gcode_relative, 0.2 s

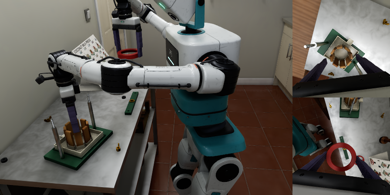R 295 -265 303, 0 0 -100, 77 -64 0, 115. L 555 18 131, 0 0 -100, 20 -98 0, 121. Base. Camera 343 866 641, -9 -88 -46, -99 14 -7

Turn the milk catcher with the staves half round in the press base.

T1 G91 G1 X0.0 Y0.0 Z0.0 A0.0 B0.0 C0.0 S105.0
T2 G91 G1 X-0.1 Y-0.3 Z-21.7
